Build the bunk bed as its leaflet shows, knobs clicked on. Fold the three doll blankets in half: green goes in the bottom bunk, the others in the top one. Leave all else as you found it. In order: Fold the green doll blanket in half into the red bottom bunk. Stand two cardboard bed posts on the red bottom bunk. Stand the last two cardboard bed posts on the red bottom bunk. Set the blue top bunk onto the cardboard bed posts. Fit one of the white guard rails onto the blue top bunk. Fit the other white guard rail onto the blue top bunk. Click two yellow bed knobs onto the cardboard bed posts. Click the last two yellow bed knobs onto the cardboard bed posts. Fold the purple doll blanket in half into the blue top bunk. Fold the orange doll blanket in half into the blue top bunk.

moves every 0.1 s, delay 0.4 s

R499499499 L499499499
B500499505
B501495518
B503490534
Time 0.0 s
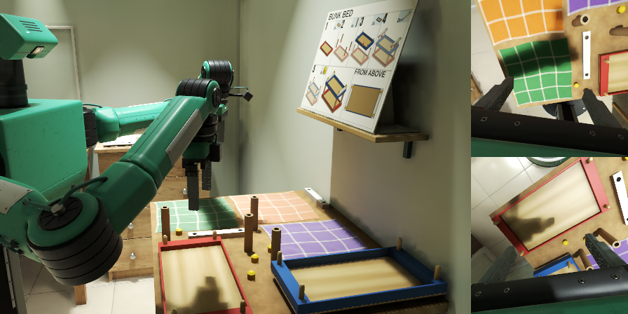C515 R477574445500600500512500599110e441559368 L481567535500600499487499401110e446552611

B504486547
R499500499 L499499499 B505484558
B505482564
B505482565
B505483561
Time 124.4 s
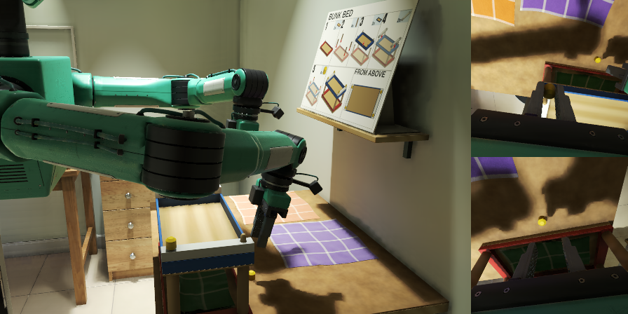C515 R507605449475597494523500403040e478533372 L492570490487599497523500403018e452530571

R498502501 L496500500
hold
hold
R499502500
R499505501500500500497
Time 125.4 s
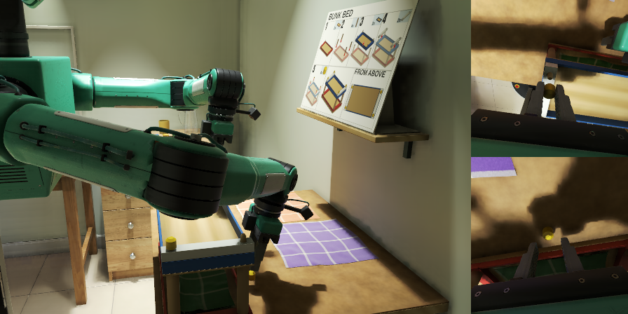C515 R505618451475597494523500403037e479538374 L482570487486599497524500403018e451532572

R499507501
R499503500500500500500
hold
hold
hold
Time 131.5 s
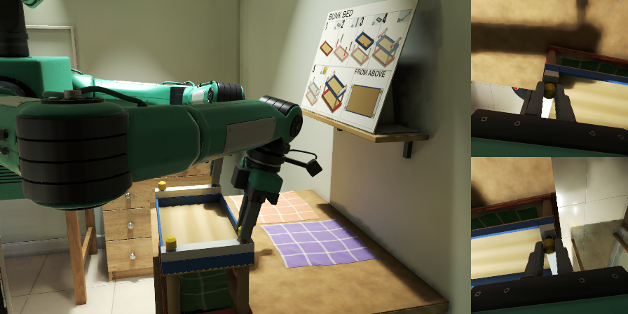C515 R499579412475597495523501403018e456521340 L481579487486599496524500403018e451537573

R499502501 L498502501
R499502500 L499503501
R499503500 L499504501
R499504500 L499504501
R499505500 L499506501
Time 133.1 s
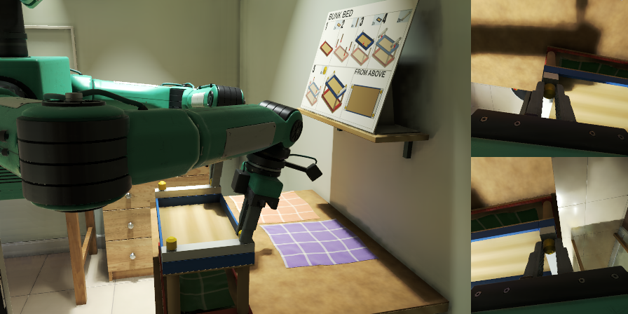C515 R500580412474597495523501403018e456522341 L482580487486599496524499403018e451539573

hold
hold
L499499501500500500500
hold
hold
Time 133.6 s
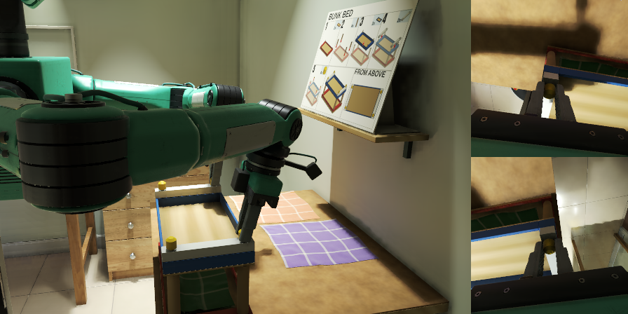C515 R499580412475597495523501403018e456522340 L481580487486599496524499403018e450538573

R499499501 L498499502
R499500501 L499500502
R499501500 L499501501
R499501500 L499501501
hold
R499500500
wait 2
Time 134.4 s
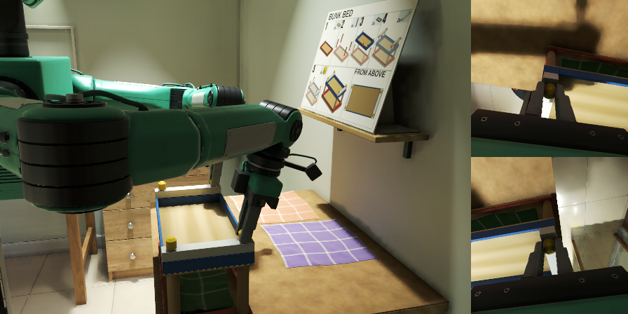C515 R499580412474597495523501403018e456522340 L482580487486599496524499403018e450539573

R499499501
hold
hold
L498500501
R499499500500500500516 L498500501500500499516
L499500501
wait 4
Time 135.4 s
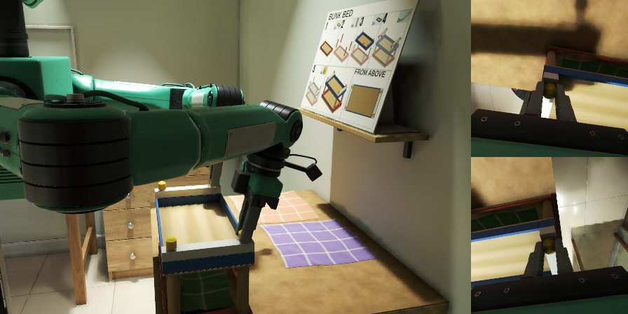C515 R499580412474596495523501403032e456522341 L481581487486599496524499403034e450539573

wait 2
R500490501 L499490501
R501482501500500499503 L500482501500500500503
R503481502 L501481501
R505485503500499500500 L503485502500501500500
R508492506500496500500 L507492504500504500500
R511497509501494499500 L510498507499506499500
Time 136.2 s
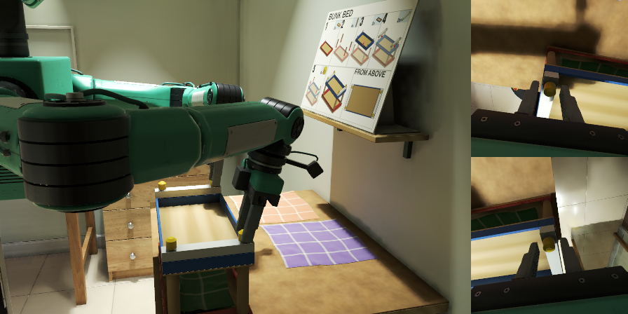C515 R500577412475597495523501403037e456521341 L482577487487599496524499403037e451537573

R512500513502491498500 L512500509499509498500
R513500515503488498500 L515500510499513498503
R514500517504485497500 L517500511499515498500
R515500519504483497503 L518501512499516498500
R515500521504483497500 L519501513499518497500
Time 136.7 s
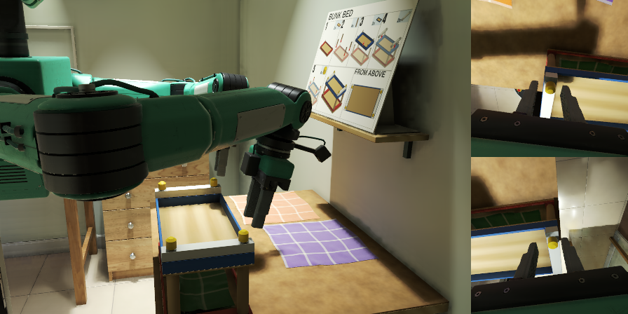C515 R505573415477597494532502405037e460520345 L487573490487599496515498401037e451534573

R515501521504483497500 L519501513499518497500
R514501520504483497500 L519500512499518497500
R514501520503483497500e513499518 L519500510499517498500
R514502519503484497500e513498519 L518501508500516498500
R514502518502486497500 L517503508500515498500
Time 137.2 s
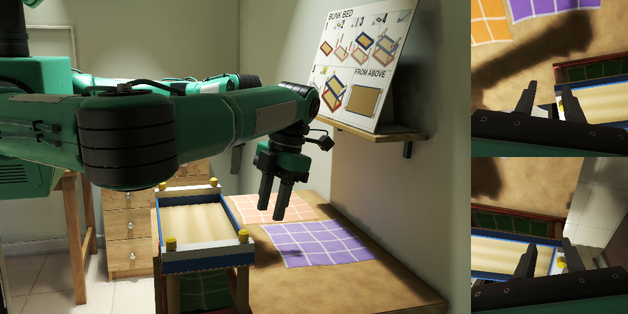C515 R514574426483598495560507421040e467520353 L497574496491600498482496402040e451534574

R514504518502486497500 L517504508499514498500
R514506519502486497500 L518506507499514498500
R515509519502485497500 L518509507500515498500e503500492
R516511519502485498500 L518511507500515498500e503500492
R515513519501485498500 L518513507500515498500e502502493
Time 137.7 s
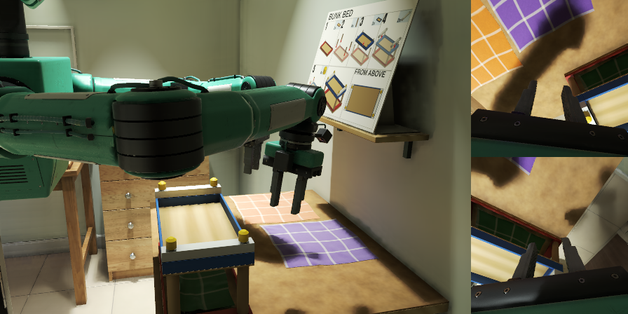C515 R523576436489599496582507443040e473520363 L508575501494600499453496412040e451533572

R515515520502485497500 L519515507500515498500
R515516520502485497500 L518516507500515498500
R514517519501485497500 L517517506500515498500
R513519518501486497500 L517519506500514498500
R513520518502487497503 L516520506499513499503
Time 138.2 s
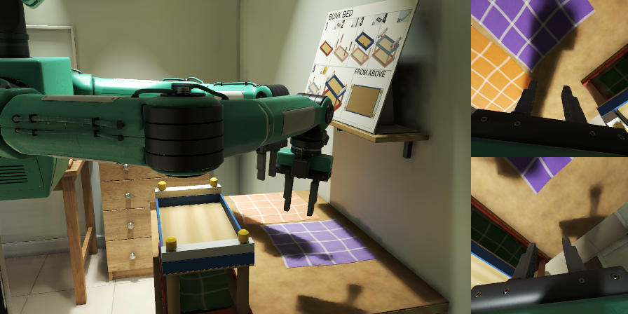C515 R532583447494600497595505469040e479524373 L519583505496600500429497429040e453534568

R512521518501487498500 L514521505500513499500
R511522517501487498500 L513522505500513498500
R509523516501488498500 L512523504500512499500
R507523515501490499500 L510523503500511499500
R506526513501491499500 L508526503500509499500
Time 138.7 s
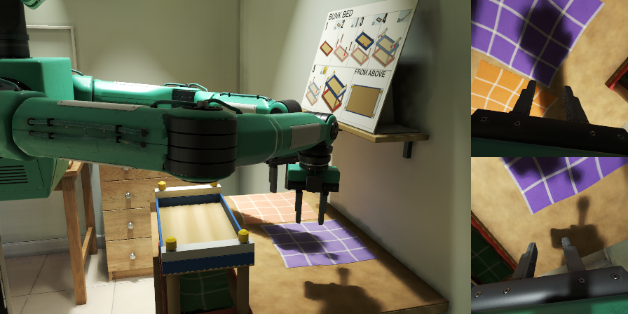C515 R540594457499600498600501495043e483530384 L529594507498600500413499451043e454539563

R505530512500491499500 L507530503500508499500
R503532511500492499500 L506531502500508499500e502512482
R503530509500494499500 L504530502500506500500
R501524506500496500500 L502523501500504500500
R500517505500497500500 L501518501500503499500
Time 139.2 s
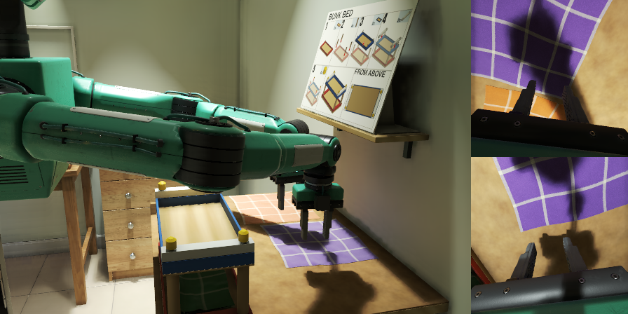C515 R545609465500600500599500516043e485538394 L535609509500600500405500469043e455546556

R500508503 L500508501500502499500
hold
R498499500
L498499500
hold
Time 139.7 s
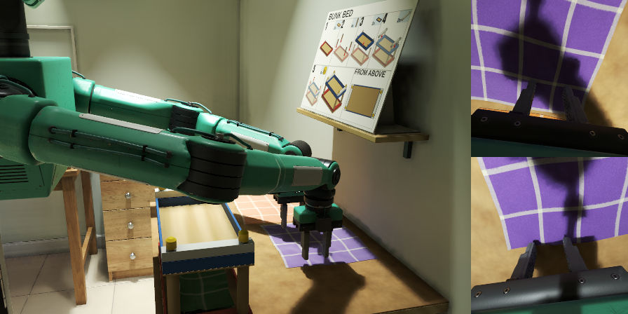C515 R546622468500600500597500523043e485544400 L537622510500600500403500477043e455550551

hold
B503502500
B512506501
B523511502
B528514502
B524512502
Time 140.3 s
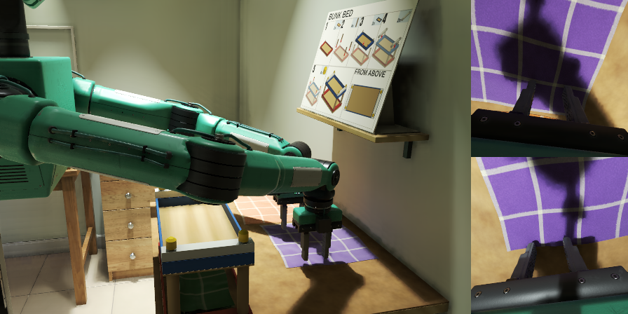C515 R546622468501600500597499523043e485544401 L537622510500600500403500477043e455551551

B513506502
hold
hold
hold
hold
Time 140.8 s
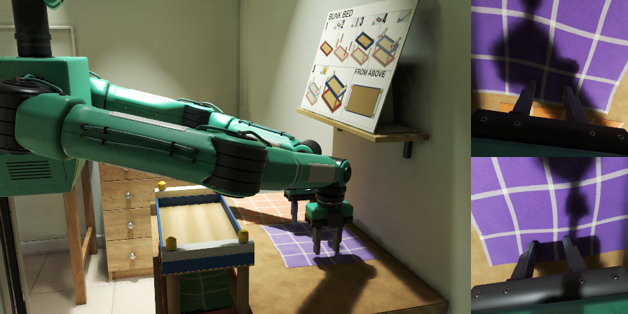C515 R557623479500600499597500524043e496544409 L548623520499600499403499476043e464551560

hold
hold
hold
hold
hold
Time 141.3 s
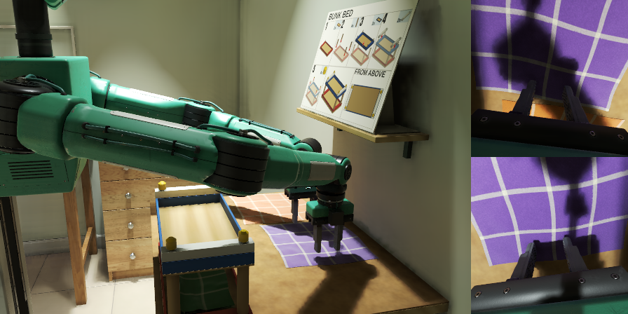C515 R556622478501600500597500524043e496544410 L547622519500600500403500476043e464551560

R499503500 L499503500
R500507499 L500507498
R500508498 L500508498
R500507499500501501500 L500507498500501499500
R499504500
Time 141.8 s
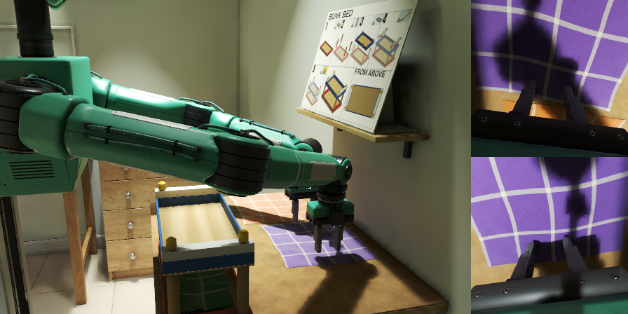C515 R556622478501600500597499524043e495544409 L547622519500600500403500476043e464551559

L499500501500500500500
hold
L498499500
R499500500500500500497
R499500500500500500496 L498500501
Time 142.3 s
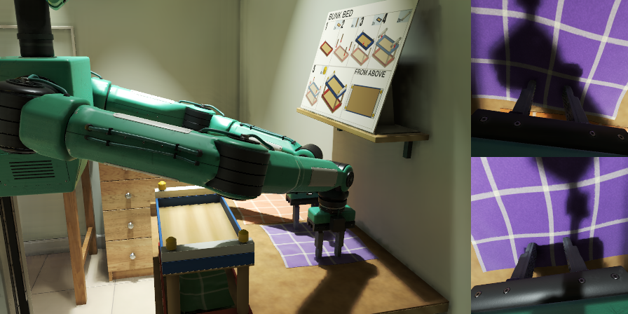C515 R556625477500600500597500523043e495546410 L548626518500600500403500477043e464552557

R498501500 L499502501
R498501500500500500503 L499502501500500500497
R498502500 L498503501500500500509
hold
hold
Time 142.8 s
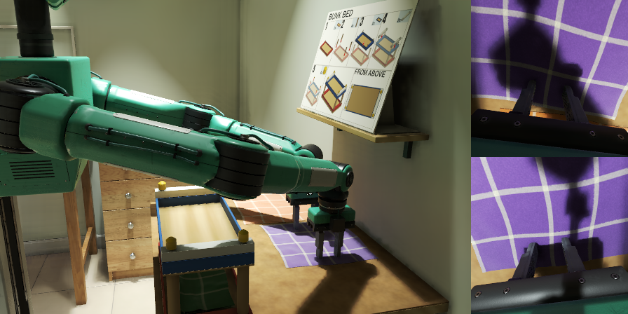C515 R557625477500600500597500523039e495546410 L548626518500600500403500477043e464553556

R499503500 L498502501
R499503500500500500493 L498502501500500500494
hold
R499502500 L499503501
hold
R499502500499500500495 L499502501500500499494
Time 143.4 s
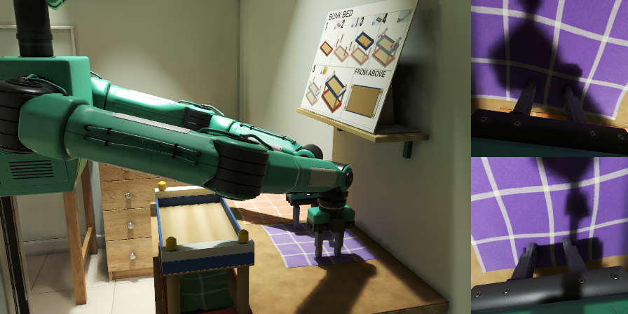C515 R556625477500600500597500523042e495546410 L548626518500600500403500477040e464553556

hold
R499503500500500500494 L499503501500500500495
hold
R498502500500500501494 L499502501501500499493
hold
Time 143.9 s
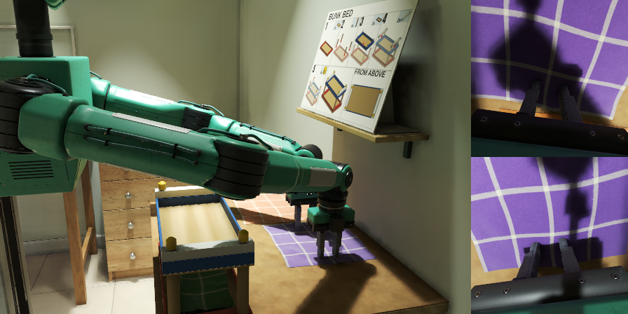C515 R556625478500600500597500523031e495546411 L548626518500600499403500477030e464553556

R499502500500499500494 L499502501500500500495
hold
R498503499500500500495 L499503501500500500494
hold
R499503500499500500497 L499502501500500499497
